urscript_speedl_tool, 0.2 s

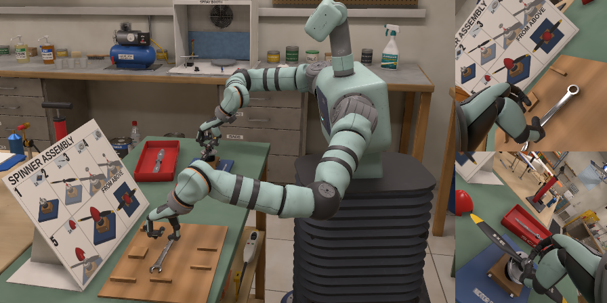R -72 599 1568, 1 100 -1, -98 1 20, 2, tips 15 28 89, 16 49 92, 5 37 54. L -166 638 1036, -1 100 0, 98 1 -20, 14, tips 14 -21 90, 14 -58 92, 5 -37 62. Base. Camera 683, 0 36 93, 100 1 0

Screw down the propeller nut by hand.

speedl(in_tool([-0.003, -0.004, -0.001, -0.03, -0.03, 1.43]), a=5) # right
rq_move(255) # right
set_thumb([0.000, 0.000, 0.000]) # right
set_index([0.000, 0.000, 0.000]) # right
set_middle([0.000, 0.005, -0.006]) # right
speedl(in_tool([0.000, 0.000, 0.000, 0.00, 0.00, 0.00]), a=5) # left
rq_move(210) # left
set_thumb([0.000, 0.000, 0.000]) # left
set_index([0.000, 0.000, 0.000]) # left
set_middle([0.000, 0.000, 0.000]) # left
set_base([0.000, 0.000, 0.00])
